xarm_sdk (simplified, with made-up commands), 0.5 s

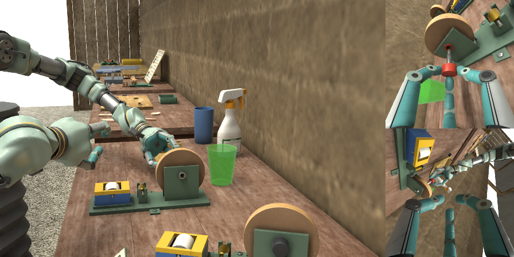R 396 116 202, 0 98 -21, -19 20 96, 27, tips 0 -21 146, 19 11 147, -19 11 146. L 484 385 78, 78 -54 -32, -63 -62 -47, 21, tips 0 22 146, 19 -12 146, -8 -6 142. Base. Camera 826 -623 420, -27 94 -23, 96 28 0
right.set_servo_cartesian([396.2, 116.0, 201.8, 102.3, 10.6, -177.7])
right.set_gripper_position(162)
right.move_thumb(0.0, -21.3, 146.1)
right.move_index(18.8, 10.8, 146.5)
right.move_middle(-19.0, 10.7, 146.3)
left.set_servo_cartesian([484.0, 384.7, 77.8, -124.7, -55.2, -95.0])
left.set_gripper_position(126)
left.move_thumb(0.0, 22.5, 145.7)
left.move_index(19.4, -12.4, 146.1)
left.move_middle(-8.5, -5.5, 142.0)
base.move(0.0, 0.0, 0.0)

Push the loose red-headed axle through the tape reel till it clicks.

right.set_servo_cartesian([396.5, 116.2, 201.8, 102.3, 10.6, -177.6])
right.set_gripper_position(164)
right.move_thumb(0.0, -22.0, 146.3)
right.move_index(18.5, 11.1, 146.8)
right.move_middle(-19.1, 10.7, 146.3)
left.set_servo_cartesian([492.6, 368.4, 78.0, -123.8, -55.3, -96.8])
left.set_gripper_position(37)
left.move_thumb(0.0, -1.7, 132.8)
left.move_index(-5.3, 12.7, 126.1)
left.move_middle(9.5, 5.3, 128.0)
base.move(0.0, 0.1, 0.0)
